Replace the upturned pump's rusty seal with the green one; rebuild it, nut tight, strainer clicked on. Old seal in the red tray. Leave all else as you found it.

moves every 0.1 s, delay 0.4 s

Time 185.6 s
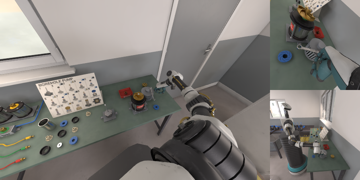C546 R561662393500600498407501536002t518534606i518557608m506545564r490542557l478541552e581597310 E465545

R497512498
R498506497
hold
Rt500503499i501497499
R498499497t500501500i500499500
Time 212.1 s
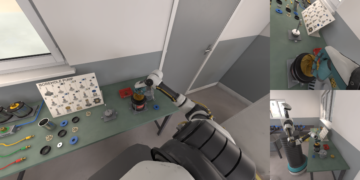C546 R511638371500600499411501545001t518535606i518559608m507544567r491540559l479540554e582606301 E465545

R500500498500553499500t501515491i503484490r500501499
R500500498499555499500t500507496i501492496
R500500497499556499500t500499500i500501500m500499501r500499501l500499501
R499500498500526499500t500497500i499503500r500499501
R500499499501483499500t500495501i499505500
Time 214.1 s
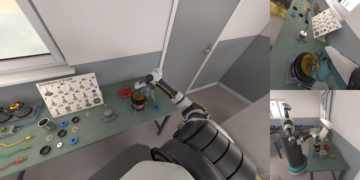C546 R511639371501600500400501498006t518532606i518562608m507543574r490540566l478539559e571607309 E465545

R502497497501550500500t502511494i503486493m500500497r500500497l501501497
R500498498501549500500t502516490i504481488
R500499499501548500500m500500497r500500497l501500497
R500498499501548500500t502515491i502481488m500500497r500500497l500500498
R500498499501549500500i503482489m500500497l500500498
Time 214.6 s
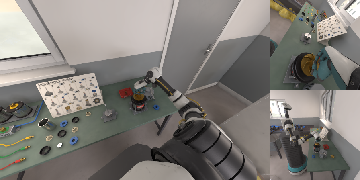C546 R511638371501600499400501507002t517535606i518561608m507543574r490540565l479539559e577606306 E465545

R500498499501551500500m500500497r500500497l500500498
R500499499501551500500m500500497l500501498
R500499499500552500500m500500497r500501497l500501498
R500499498500554499500t501509495i502490494m500500499r500500499l500500499
R500499498500556499500t500501500i500499500m500500502r500500501l500499501
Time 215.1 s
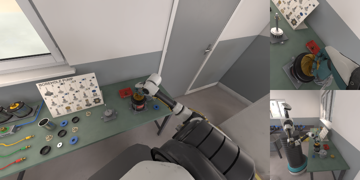C546 R511638370500600499447500585000t518536605i519558608m507543568r491540561l479540555e569621292 E465545

R500498498500536498500t500498500i500502500
R500498499501494499500t500496501i500504500
R502499501501460499500t500496500i500504499r500500501
R503498501501447500500t500497500
R501498500500445500500i499502500m500500502r500500502l500500502
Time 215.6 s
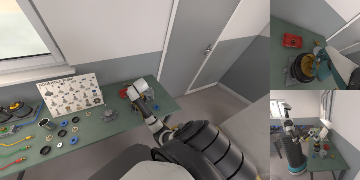C546 R511638370499600499528501596000t519535605i519558608m507543566r491540558l479540553e536632286 E465545

R498498499500445500500t499499500i499501500m500500504l500500503
R496498499500446501500m500500505r500500502l500500503
R496497499500447501500t499499501r500500502l500500503
R497497499500449501500
R497497500500451501500r500500502l501500501
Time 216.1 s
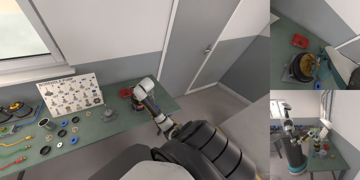C546 R512639371501600500478500598008t519531606i518564607m507543568r491540560l478539554e558627289 E465545

R497497501500452502500l501500501
R497497500500451502500t500504500m499500501r499500503
R498498500500449501500t500505500i500501500l500500501
R497498499500447501500i500501500
R497497499500461501500
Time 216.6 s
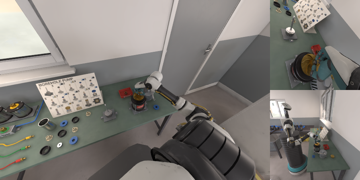C546 R511639371501600500407502536009t518530607i517565608m507543573r491540564l479539558e580606303 E465545

R498497498500481500500
R500498498t500498499i500498499
Rt500504496i501493497m500500498r500501498l500500498
Rt501511493i502487494m501500497r500500497
Rt502517491i503484492m501500497r500500497l501500497
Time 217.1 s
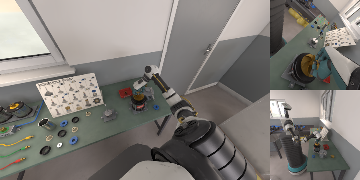C546 R510638371499600500407499464006t518534607i518566608m506543574r490540566l479539560e563608312 E465545

Rm500500497r500500497
R499498499500505500500t502517491i503486493m500500497r500500497l501501498
R500499500500524500500i503485492m500500497r500500497l501501498
R501500500500544500500m500500497r500500497l500500498
R501500499500551500500m500500497l500500498
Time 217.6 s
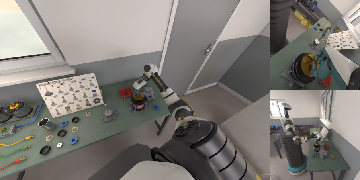C546 R510638371500600500408500460002t518535605i518560605m507543571r490540564l479539557e562608313 E465545

R501500499500551500500m500500497r500501497l500500498
R501500499500548500500
R501500499500548500500m500501498r500501498l500501498
R500500499500549500500
R500500499500550500500
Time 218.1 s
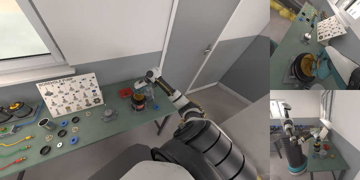C546 R511638371500600500400500508001t518536606i519560607m507543566r490540559l479540554e576606307 E465545

R501500499501552500500m500501499r500501499l500501499
R501500499501553499500
R501500499500553499500
R500500499499554499500t500509495i501491496
R500500499499557499500t500501500i500499500
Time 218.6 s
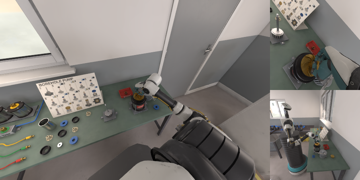C546 R511638371500600500446500584001t518536606i519560607m507544563r490541557l478541551e570620292 E465545

R500500498500538499500t500498500i500502500
R501500499501495499500t500496501i500505500
R502500501500461500500t500497501i500504500
R502498501500447500500t500498500i500502500
R500497499500446500500t500500499
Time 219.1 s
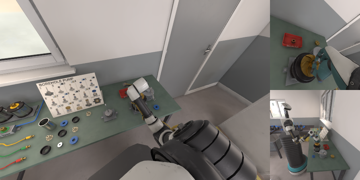C546 R512638370499600499527501596002t519535606i519559607m507545563r490542556l478542551e537632287 E465545

R498497499501446501500
R496498499500447501500t500499499m500499503r500499502l500499501
R496498499500448501500t499498500m500499506r500499504l501497503
R497498499500450501500i499500501l501497505
R498497500500452501500i499501501m500500506r500499506
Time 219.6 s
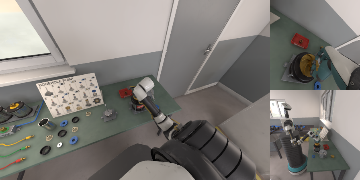C546 R512639371501600500477501597008t519532606i519564607m507545563r490542556l478542551e558627290 E465545

R498497500499453501500m500500506l500500505
R497498500499452501500t500504500i500496500r500500505l500500504
R497498500500449501500
R497498499500448501500i501495500
R498497499500478501500t500502500i500501500
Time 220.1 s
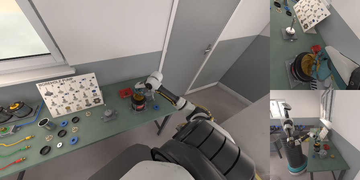C546 R511639371501600500410501544009t518530606i518564608m507544569r490540561l479539555e581606301 E465545

R500498499500520500500i500501500
R503498498500546499500t500502499i501495498
R502498497500550500500t501508495i502487494m500500497r500500497l501501498
R500498498501549501500t502515491i504482489
R500499499501549500500i504482489m500500497r500500497l501501497
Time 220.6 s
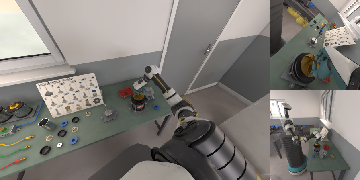C546 R511638370500600500403500476004t518534606i518561608m507544574r490540566l478539559e571607309 E465545

R500498499501548500500t501515492i504482489m500500497r500500497
R500498499501549500500m500500497l500500498
R500498499501550500500i504482489m500500497r500500497l500500498
R500498499501552500500m500500497l500500498
R500498499501552500500m500500497r500500497l500501498
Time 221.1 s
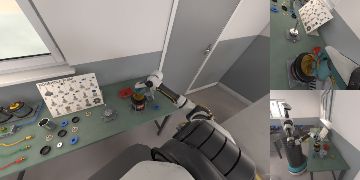C546 R511639371501600499418501558000t519537605i518559608m507544570r490540563l479540557e581609298 E465545

R500498499500552499500t500511494i503487492l500500499
R500498499500555499500t500504498i501496498m500500501r500500501l500500501
R500498498500547499500t500499500i500501500m500500502
R500498499501509499500t500497500i500504500
R502499501501468499500t500495501i499504499
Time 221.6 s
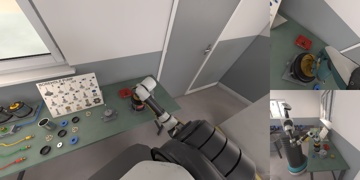C546 R511638370499600500484500599000t519536605i518559608m507544566r491540559l479540554e556629288 E465545

R503499501501448499500
R501498500500446500500
R498497499500445500500t500500499i500502500m500500502r500500501l500499501
R497497499500445500500t499499499i500501500m500500504r500500502l500500502
R496498499500446501500t499499500m500500505r500499503l500500503
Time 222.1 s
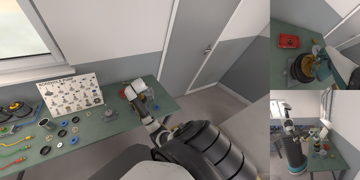C546 R512639370500600500521500598005t519533606i518562608m507544567r491540560l478540555e540632286 E465545

R497498500500449502500m500500504r500499503
R497498500500451502500m500500503
R498497500500452501500r500500502l500500501
R498497500500452501500i500499500r499501502l501499502
R498497500500450501500t499505501i500499500
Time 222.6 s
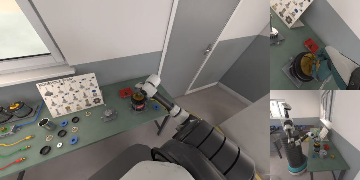C546 R511639370502600500434501575009t518530606i518565608m507544571r491540562l478540557e577614295 E465545

R497498500500446501500t500505500
R496497499500455501500t500504500
R497497499500476501500
Rt500498500i500499500
R501498498500499499500t500501498i501495498m500500499r500500499l500500499
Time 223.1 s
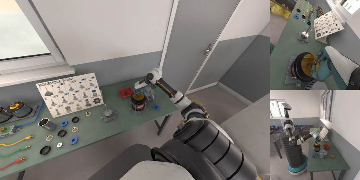C546 R511639371501600500400501500008t518531606i518565608m507544574r490540566l479539559e575606307 E465545

Rt501508495i502489495m500500497r500500497l500500498
Rt502516491i504483491l501500497
R499499499t502516491i503485492m500500497r500500497
Rt502517491m500500497r500500497l501501497
R500500499500512500500t502517490i503484491m500500497
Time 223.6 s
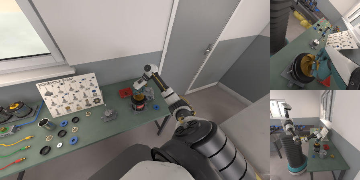C546 R510638371500600500408500460005t518534606i518563608m507544574r490540566l479539559e562608313 E465545

R500500500500533500500m500500497r500500497l500500498
R501500499500549500500m500500497r500501497l500500498
R502500499500552500500
R501500499500550500500m500500497r500501498l500501498
R501501499500548500500
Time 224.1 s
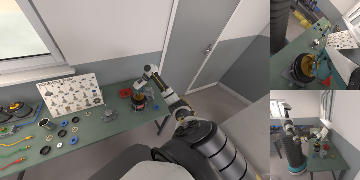C546 R510638371500600500406500465001t518536606i519560607m507544568r490540561l479540555e564608313 E465545

R501501498500548500500
R501501498500549500500m500501499r500501499l500501499
R500501498500550500500
R501501499500552500500
R501500499500553499500r499501499
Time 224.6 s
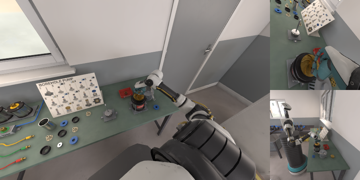C546 R511638371500600500411501546001t518536606i520560607m507544564r490541558l478541552e582606301 E465545

R501501499500553499500t502514491i501486491
R500501498499555499500t500506497i500494497r500501500
R500500498499555499500t499500500i501501500r501499501
R500500498500522499500t499498500i502503500
R500500500500479499500t500496501i501505500
